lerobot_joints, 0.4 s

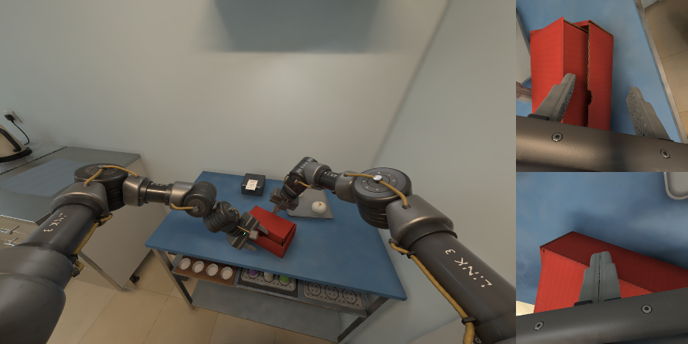R joints 88 -5 -119 45 -45 26 -28, 668 31 82, 8 38 -92, 2 -92 -38, 0. L joints 82 34 -104 114 -40 -20 29, 505 75 100, 26 -52 -81, -69 49 -53, 63. Torso joints 778. Base. Camera 136 15 670, 80 14 -58, 17 -99 0
{"right_j1.pos": 88.0, "right_j2.pos": -5.2, "right_j3.pos": -118.6, "right_j4.pos": 44.5, "right_j5.pos": -44.7, "right_j6.pos": 26.3, "right_j7.pos": -27.8, "right_grip.pos": 0, "left_j1.pos": 82.3, "left_j2.pos": 34.4, "left_j3.pos": -103.5, "left_j4.pos": 114.2, "left_j5.pos": -39.6, "left_j6.pos": -19.8, "left_j7.pos": 28.5, "left_grip.pos": 57, "t1.pos": 777.5, "forward.pos": 0.0, "left.pos": 0.0, "turn_left.pos": 0.0}

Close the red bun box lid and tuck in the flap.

{"right_j1.pos": 87.3, "right_j2.pos": -8.9, "right_j3.pos": -119.7, "right_j4.pos": 40.0, "right_j5.pos": -44.9, "right_j6.pos": 29.1, "right_j7.pos": -27.7, "right_grip.pos": 4, "left_j1.pos": 82.1, "left_j2.pos": 32.6, "left_j3.pos": -103.3, "left_j4.pos": 112.9, "left_j5.pos": -39.9, "left_j6.pos": -20.3, "left_j7.pos": 29.7, "left_grip.pos": 58, "t1.pos": 777.4, "forward.pos": 0.0, "left.pos": 0.0, "turn_left.pos": 0.0}
